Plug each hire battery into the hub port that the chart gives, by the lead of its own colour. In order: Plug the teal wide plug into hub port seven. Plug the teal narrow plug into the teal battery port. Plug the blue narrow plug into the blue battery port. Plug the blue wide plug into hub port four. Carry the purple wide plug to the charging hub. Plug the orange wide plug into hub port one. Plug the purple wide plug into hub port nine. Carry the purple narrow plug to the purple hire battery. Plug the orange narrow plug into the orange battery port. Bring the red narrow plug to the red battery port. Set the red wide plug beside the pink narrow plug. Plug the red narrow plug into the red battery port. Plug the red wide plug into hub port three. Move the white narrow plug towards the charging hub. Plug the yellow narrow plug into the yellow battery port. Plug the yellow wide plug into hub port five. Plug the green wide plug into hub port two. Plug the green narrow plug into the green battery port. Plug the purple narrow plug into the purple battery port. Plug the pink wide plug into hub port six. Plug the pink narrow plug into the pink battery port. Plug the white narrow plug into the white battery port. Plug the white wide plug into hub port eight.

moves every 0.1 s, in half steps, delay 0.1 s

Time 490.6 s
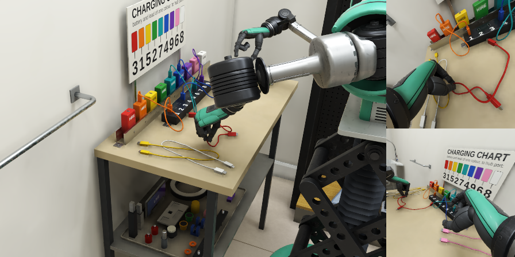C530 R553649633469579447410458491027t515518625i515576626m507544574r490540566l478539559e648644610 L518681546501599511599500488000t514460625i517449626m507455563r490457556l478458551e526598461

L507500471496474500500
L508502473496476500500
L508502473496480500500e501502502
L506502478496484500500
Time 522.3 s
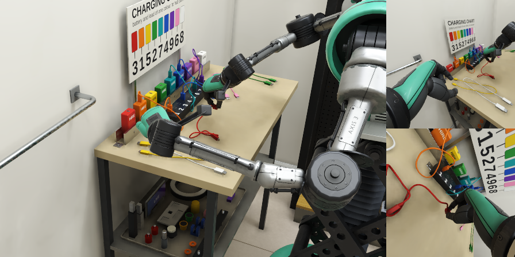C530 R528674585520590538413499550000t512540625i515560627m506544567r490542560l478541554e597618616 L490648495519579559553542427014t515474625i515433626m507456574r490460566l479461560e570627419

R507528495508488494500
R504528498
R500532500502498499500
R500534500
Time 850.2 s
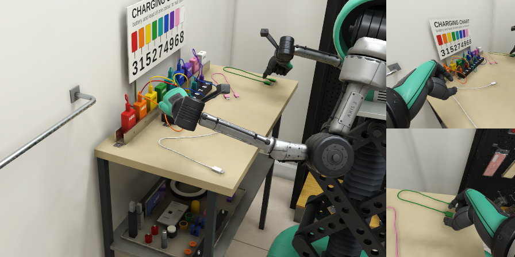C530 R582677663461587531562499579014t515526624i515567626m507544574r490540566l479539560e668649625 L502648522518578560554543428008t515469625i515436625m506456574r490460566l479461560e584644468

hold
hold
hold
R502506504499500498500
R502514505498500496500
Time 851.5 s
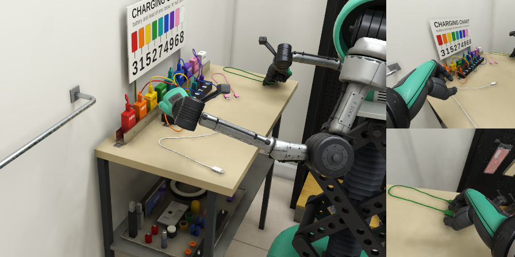C530 R583685665464588530562499578014t515526624i515567626m507544574r490540566l479539560e669649625 L502648522518578560554543428008t515469625i515436625m506456574r490460566l479461560e584644468

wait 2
R500502500t499503500i499497500
Rt499505500i500495500
Ri500494500
R500502500t500505500i501493500
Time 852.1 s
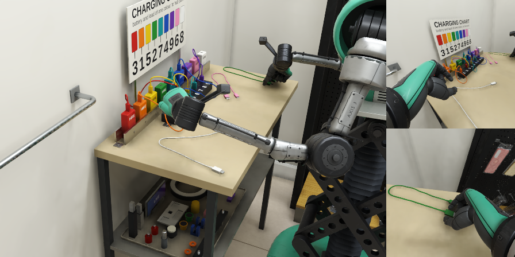C530 R583685665464588530562499578011t516528624i515566626m507544574r490540566l479539560e669649625 L502648522518578560554543428008t515469625i515436625m506456574r490460566l479461560e584644468

Rt499504500i500493500
Rt499504500i500493500
Rt499502499i500496498
R497500499500486500500t500505498i501494497m500500498r500501498l500501498
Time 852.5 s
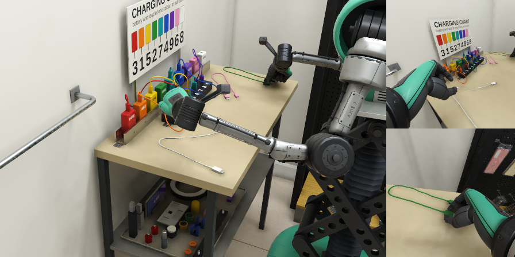C530 R583685665464588530562499578005t516531625i515560626m507544574r490540566l479539560e669649625 L502648522518578560554543428008t515469625i515436625m506456574r490460566l479461560e584644468

R494500496500470500500i501495498m500500497r500500497l500500497
R494498496500464500500t500504499m500500497r500500497
R493498494500464500500m500500497r500500497l500500498
R493500494500464500500e533472531
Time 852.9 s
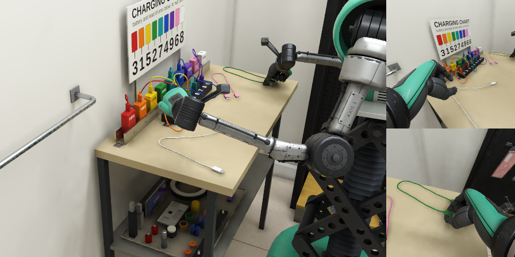C530 R582685664460588524549499587005t515532624i516559626m507544572r490540564l479539557e674646628 L502648522518578560554543428008t515469625i515436625m506456574r490460566l479461560e584644468

R492500497500464500500e533468536
R492498497500464500500
R493498494500464500500m500500498r500501499l500501499
R492498497500464500500
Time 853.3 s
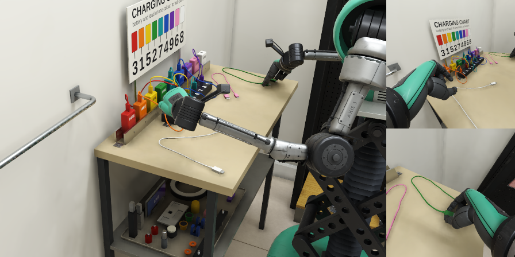C530 R580685663455589512524499597005t515531624i516559626m507544570r490540562l479539556e681640634 L502648522518578560554543428008t515469625i515436625m506456574r490460566l479461560e584644468

R492500497500464500500
R492500497498464501500
R492498497498464501500
R492498497500464500500e512456538
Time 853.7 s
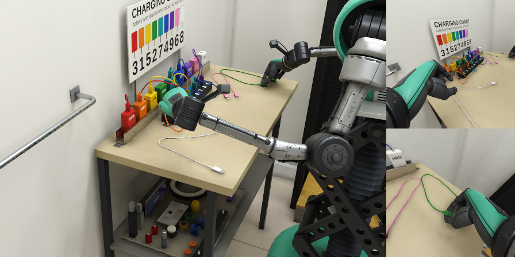C530 R578685662454589500498499600005t515531624i516559626m507544568r490541561l478540555e686633640 L502648522518578560554543428008t515469625i515436625m506456574r490460566l479461560e584644468

R490500498500464500500
R490500498500464500500
R492498497500466500500
R491498495500466500500
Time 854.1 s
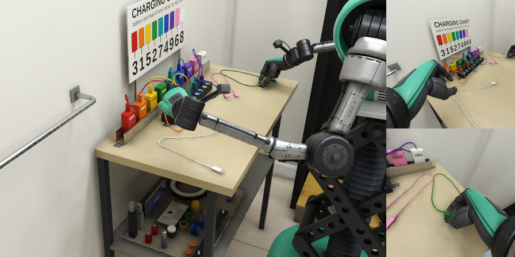C530 R576685660456589487471499596005t515531624i516559626m507544568r490541561l478540555e688625648 L502648522518578560554543428008t515469625i515436625m506456574r490460566l479461560e584644468

R489500496500464500500e492452541
R489500496500464500500
R489500496500466500500
R492498497508480488500
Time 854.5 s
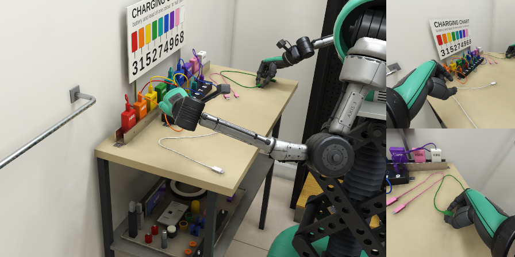C530 R574685659461589477448499585005t515531624i516559626m507544568r490541561l478540555e686615656 L502648522518578560554543428008t515469625i515436625m506456574r490460566l479461560e584644468

R494496496517492475500
R494496496522498471500
R494498496522500471500
R494500496524502470500
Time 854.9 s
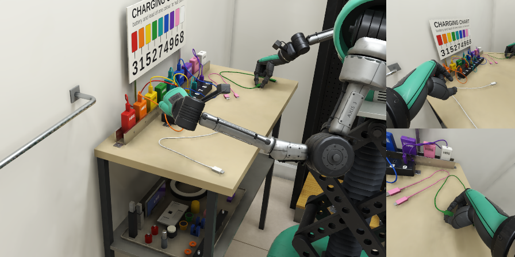C530 R573685658476596483440499580005t516531624i516559626m507544568r490541561l478540555e681614659 L502648522518578560554543428008t515469625i515436625m506456574r490460566l479461560e584644468

R494498496524500470500
R495498493521500469500
R495500493521500469500
R493502494524500470500
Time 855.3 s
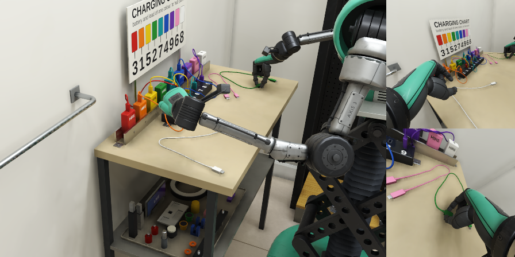C530 R573685658498600499440499580005t516531624i516559626m507544568r490541561l478540555e672623657 L502648522518578560554543428008t515469625i515436625m506456574r490460566l479461560e584644468

R494502496524500470500
R494502496524500470500
R494502496523500468500
R494502496521500469500
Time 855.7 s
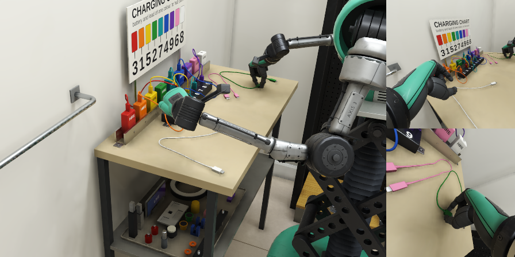C530 R573685658520597516440499580005t515531624i516558626m507544568r490541561l478540555e661631653 L502648522518578560554543428008t515469625i515436625m506456574r490460566l479461560e584644468

R496504495520500471500
R498502496514500483500t501505499i500497499
hold
hold
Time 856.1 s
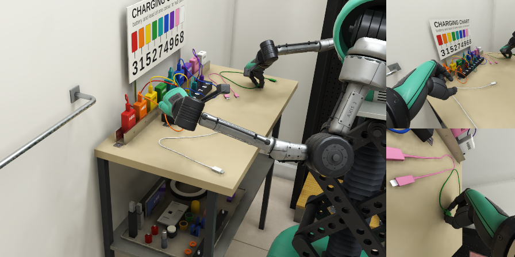C530 R572685658538588529440500580005t515531624i516559626m507544568r490541561l478540555e650635650 L502648522518578560554543428008t515469625i515436625m506456574r490460566l479461560e584644468

R501500502
R500502500501500497500
R497504499510500487500t501503499m500500501
R495504498518500477500i500497499
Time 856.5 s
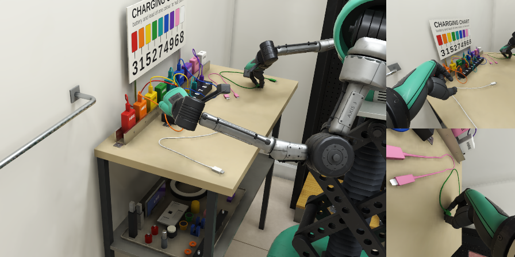C530 R573685658538588529440499580005t516532624i516559626m507544568r490541561l478540555e650635650 L502648522518578560554543428008t515469625i515436625m506456574r490460566l479461560e584644468

R494506496522500471500t501502499r500500501l501499501
R496508495522500471500i500498499m500500501
R497508497522500471500m500500502
R497508499522500471500r500500501l500500501e453500482
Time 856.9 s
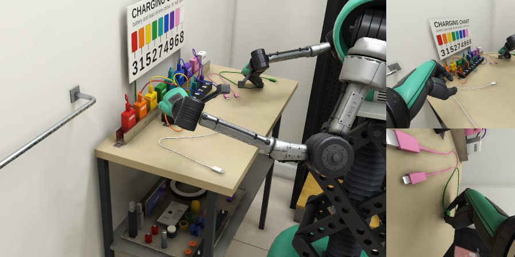C530 R572686658554574541440499580005t516531624i516559626m507544569r490541562l479540556e640637646 L502648522518578560554543428008t515469625i515436625m506456574r490460566l479461560e584644468

R497508499513500481500
R500506500
Rt501502500r500500501
Rl500500501
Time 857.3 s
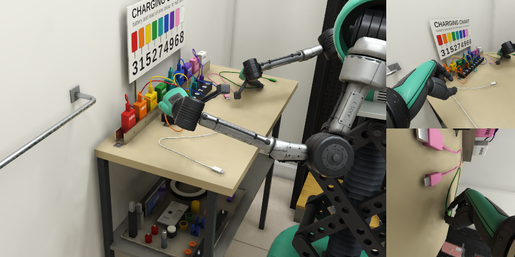C530 R572686658564561547441500580005t515531624i516559625m507544571r490541563l479540557e634637643 L502648522518578560554543428008t515469625i515436625m506456574r490460566l479461560e584644468

Rm499500501
hold
hold
R503506501
R503508501
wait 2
Rt502508498i501492498
Rt503517495i503483494m500500498r500500498l501500498
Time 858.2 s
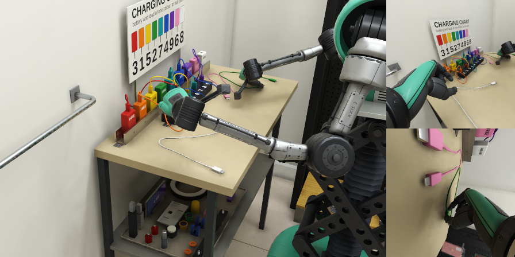C530 R572686658563561548441499580005t515531624i516560625m506544572r490541564l478540558e634637643 L502648522518578560554543428008t515469625i515436625m506456574r490460566l479461560e584644468

R503498501t504526490i505475489m500500497r500500497
R502488499t504526490i505474488l501501498
R500480500i505474488m500500497r500500497l500500498e510512489
R498478501t503518494i504481493m500500497l500500498e517524473
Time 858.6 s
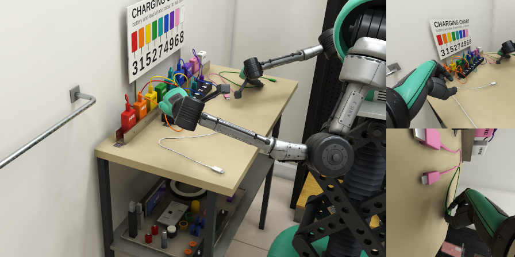C530 R572685658563561547440500580003t516533624i516558625m506544569r490541561l479540555e634637643 L502648522518578560554543428008t515469625i515436625m506456574r490460566l479461560e584644468

R502476499t503515495i503484494r500500497l500500498e518528470
R502472499t502511497i501488496m500500497l500501498e515522474
R500480500m500500497r499501498l500501498e509514481
Ri500488496
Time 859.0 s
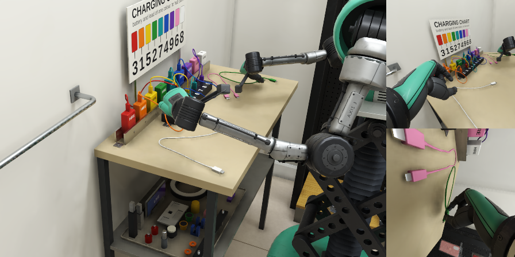C530 R572680657563562547440500580004t516533624i517558626m506544565r490541558l479541553e637642638 L502648522518578560554543428008t515469625i515436625m506456574r490460566l479461560e584644468

Rt502512496m500501498r500501499l500501499
hold
Rr500501499
hold
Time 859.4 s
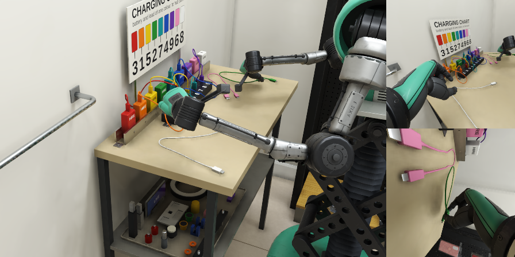C530 R572679658563562547440500580004t517533624i516558626m506545563r490542557l478542551e638643637 L502648522518578560554543428008t515469625i515436625m506456574r490460566l479461560e584644468

hold
R502492499499498503500
R501484497494498507500
R499472494490498513500
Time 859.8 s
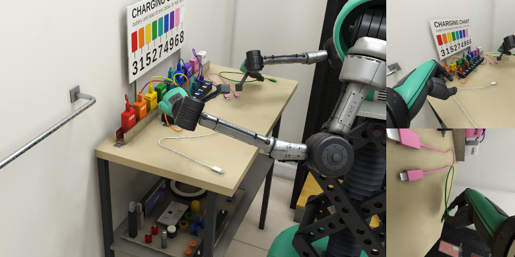C530 R572679657562563547440499580004t517533624i516559626m506545563r490542556l478542551e638643637 L502648522518578560554543428008t515469625i515436625m506456574r490460566l479461560e584644468

R499460492487498519500
R500448489482496523500
R499442487479494527500
R499438487478494529500t501513496i502487495r500501499
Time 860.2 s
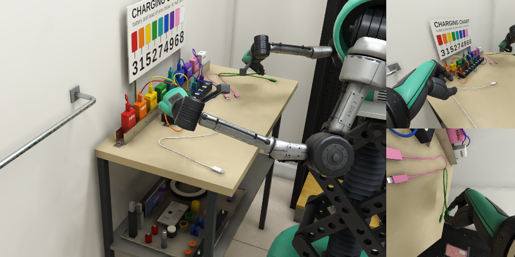C530 R571670655550576541438499578004t517533624i516559626m506545563r490542556l478542551e642642639 L502648522518578560554543428008t515469625i515436625m506456574r490460566l479461560e584644468

R498438486476496530500t501516495i503484494
R496438480477494528500t501518494i503482493
R491438469477494528500t502521492i504479491
R485440456478492525500t501514496i502487495l500500499
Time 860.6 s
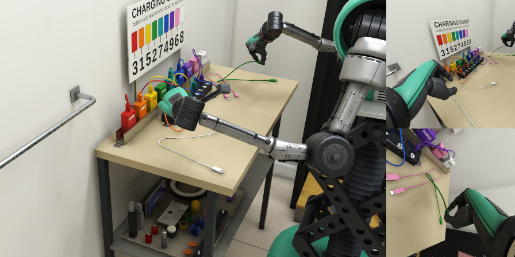C530 R570657651531591529434498575004t516533624i516558626m506545563r490543556l478542551e648642641 L502648522518578560554543428008t515469625i515436625m506456574r490460566l479461560e584644468

R480440445478492525500t501511497i502489496e481508487
R475440434478490525500i501488496e470508481
R470442428478490525500e460510474
R467448425479490522500t501512496e457510467
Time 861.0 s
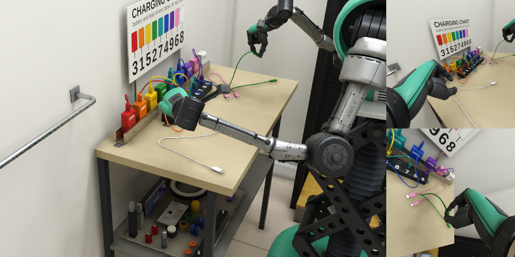C530 R564645638511598515430497571004t516532624i516558626m506545563r490543555l478542550e644644638 L502648522518578560554543428008t515469625i515436625m506456574r490460566l479461560e584644468

R462456425481490521500e458510464
R456470425480490520500e462510462
R450486426480490520500
R442500427479488518500
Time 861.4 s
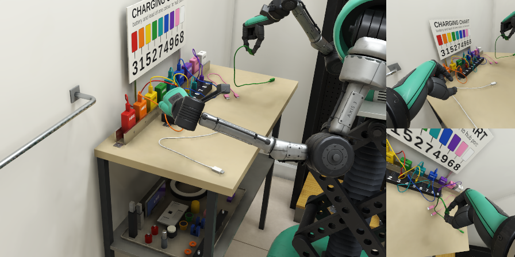C530 R557638624497600503426496567004t516533624i516559626m506545563r490543555l478542550e635646630 L502648522518578560554543428008t515469625i515436625m506456574r490460566l479461560e584644468

R437510427481488517500t501513496i501487495
R435516428481490517500t502516495i502484494e484502479
R434518429482490519500t502518494i503481493e484494498
R433518431482490519500t502521492i504479491e481490513
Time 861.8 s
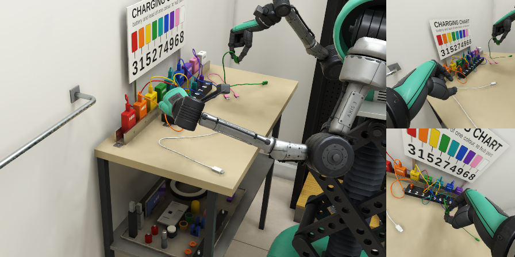C530 R541639606484598486421495561004t516533624i516558626m506545563r490543555l478542550e630647623 L502648522518578560554543428008t515469625i515436625m506456574r490460566l479461560e584644468

R433520438481488517500t502523491i504477490e481492506
R428526451482488514500t503526490i505475488e481488513
R422530467482490514500t503525490i503474488e484488507
R416534489482490514500e485492500
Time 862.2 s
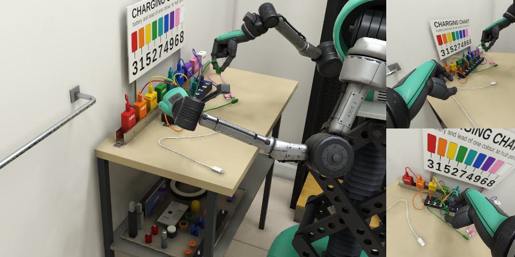C530 R526644593475593473417494555003t516533624i516558625m506545563r490543555l478542550e625645624 L502648522518578560554543428008t515469625i515436625m506456574r490460566l479461560e584644468

R414540503482488514500i505475488e483488510
R410544514482490514500e477480521
R410544520484490514500e472478515
R421546519486490513500e472476515
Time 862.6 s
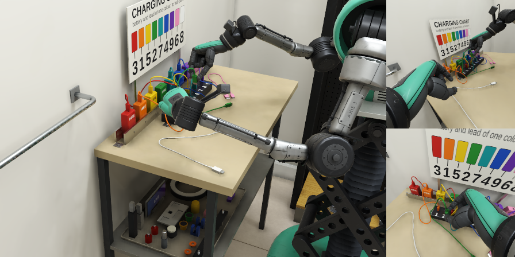C530 R507652592470586459413493549003t516533624i516558625m506545563r490543555l478542550e620642626 L502648522518578560554543428008t515469625i515436625m506456574r490460566l479461560e584644468

R435548516485492511500e475478513
R454552514489494509500e485486505
R470554511492496508500
R486550508495498504500t502526490i505473488
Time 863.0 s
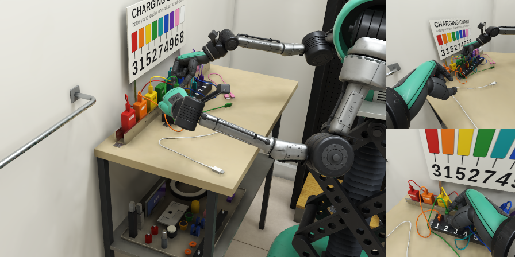C530 R494662594467580449411491544003t516533624i516558625m506545563r490543555l478542550e615637628 L502648522518578560554543428008t515469625i515436625m506456574r490460566l479461560e584644468

R496544506496498502500
R500532504497498503500t502523491i504476489
R501522502t502516495i503483493
Rt502518494i502481492
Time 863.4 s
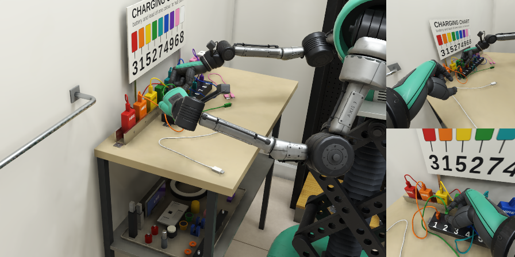C530 R493670595466577447410490543003t514533624i518558626m506545563r490543555l478542550e615638627 L502648522518578560554543428008t515469625i515436625m506456574r490460566l479461560e584644468

Rt503521493i502478491
Rt504524491i504476489
Rt504527490i505474488
Rt504528489i505473487
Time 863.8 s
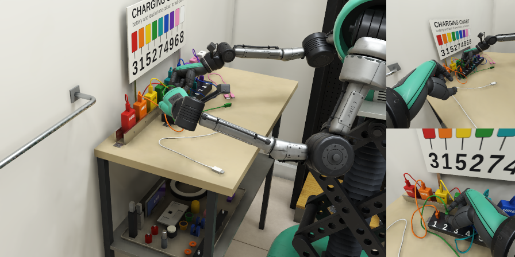C530 R493671595466577447410490543004t514533624i516557626m506545563r490543555l478542550e615638627 L502648522518578560554543428008t515469625i515436625m506456574r490460566l479461560e584644468

Rt503521493i504480492
Rt503513496i502486495
hold
hold
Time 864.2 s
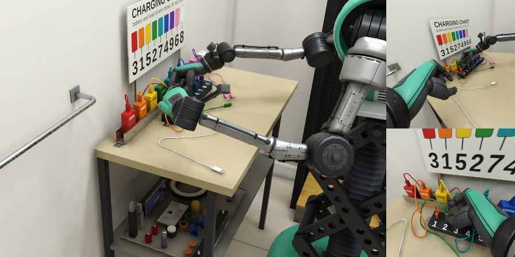C530 R493671595466577447410490543003t512533624i520557626m506545563r490543555l478542550e615638626 L502648522518578560554543428008t515469625i515436625m506456574r490460566l479461560e584644468

hold
hold
hold
Rt502512497i501489496
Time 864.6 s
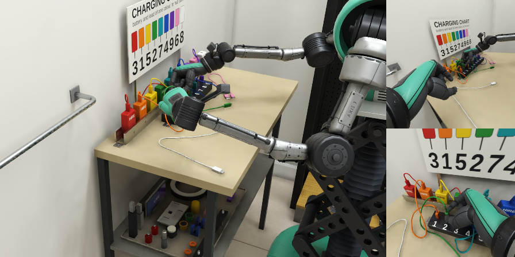C530 R493671595466577447410490543004t514532624i516557626m506545563r490543555l478542550e615638626 L502648522518578560554543428008t515469625i515436625m506456574r490460566l479461560e584644468

Rt502510498i501490497
Rt502509498i501492497m500500501r500500501l501500501
Rt502508498i501493498m500499502r500499502l501499502
Rt502507498r500499503
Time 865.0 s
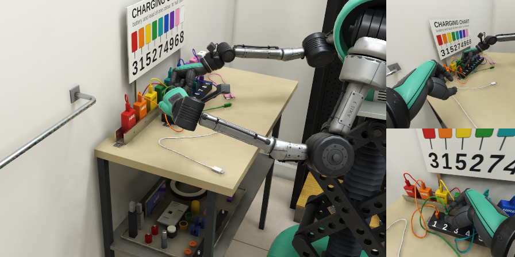C530 R493671595466577447410490543005t514532625i516558626m506545563r490543556l478542551e615638626 L502648522518578560554543428008t515469625i515436625m506456574r490460566l479461560e584644468

Ri501493498m500499503l500499502
Ri501493498r500499502l500499502
Rm500500502
Rm500500502r500500502
hold
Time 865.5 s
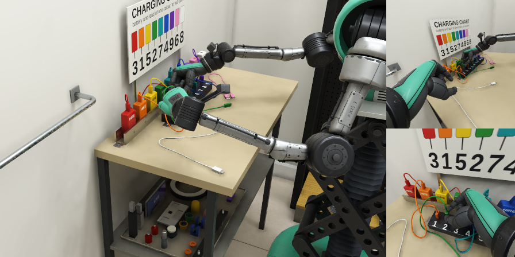C530 R493671595466577447410490543005t514532624i516558626m506544567r490541560l478540554e615638626 L502648522518578560554543428008t515469625i515436625m506456574r490460566l479461560e584644468

R500502500499502498500
R498510501497504488500i501492498
R497518499495508483500t501508498m500500499r500500499
R497512499496506486500t501509498i501491497
R500508500t501510498i502490497m500500498r500500498l500501499
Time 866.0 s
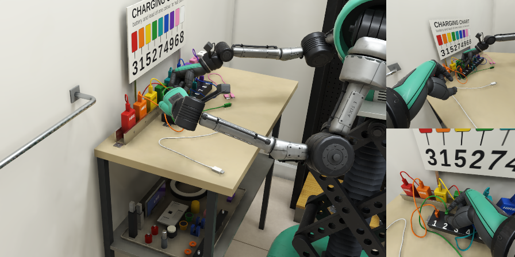C530 R493672595469579446411497546004t514532624i516558626m506544567r490542560l478540554e613637625 L502648522518578560554543428008t515469625i515436625m506456574r490460566l479461560e584644468

Rt502511497i502489496m500501498r499501498l500501498
Rt502513497i502488496m500501498r499501497
Rt502514496i502486495m500500498l500501499
Rt502516495i502485494l500501499
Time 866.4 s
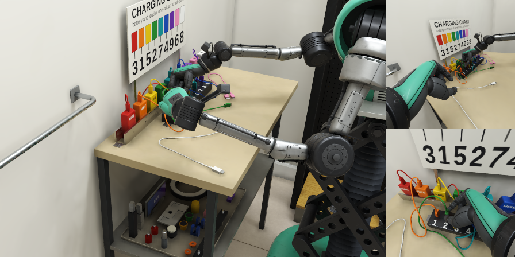C530 R493673595471579446411499547005t514532625i516557626m506545565r490543558l478541552e612637625 L502648522518578560554543428008t515469625i515436625m506456574r490460566l479461560e584644468

Rm500500499
R502502499i503485495
Rt502518495i503483494
R502504499t502519494i503482493
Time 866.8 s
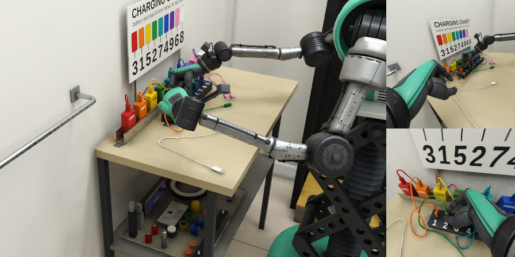C530 R493673595471579446411499546004t514532625i516557626m506545563r490543557l478542551e612637625 L502648522518578560554543428008t515469625i515436625m506456574r490460566l479461560e584644468

R500508500t503520493i503481492
R500508500
R502508499i503481492
R502510499498496501500
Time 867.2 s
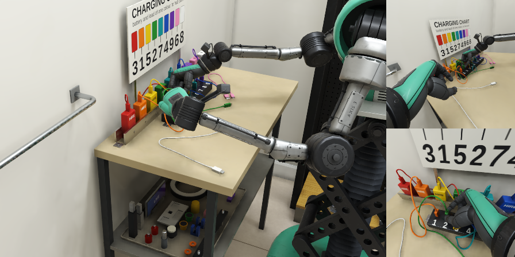C530 R493674595471579446411499546004t514532625i518557626m506545563r490543556l478542551e612637625 L502648522518578560554543428008t515469625i515436625m506456574r490460566l479461560e584644468

R501514497
R500514500499496498500
R501516502499496498500
R501516502499496498500
